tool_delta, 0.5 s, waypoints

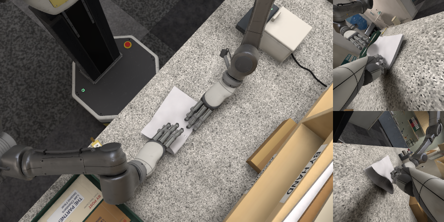R -27 892 54, 31 94 -12, 45 -3 89, 40, tips 30 105 101, 29 155 104, 5 166 110, -19 156 105. L 160 961 236, 13 96 -23, 81 3 59, 40, tips 30 -104 101, 29 -155 104, 5 -166 110, -19 -156 105. Camera 953, -1 97 23, 100 1 0

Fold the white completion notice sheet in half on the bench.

R476493536498509496501t500500500r500500500 L500500500500500500499t500500500i500499500m500501500r500500500
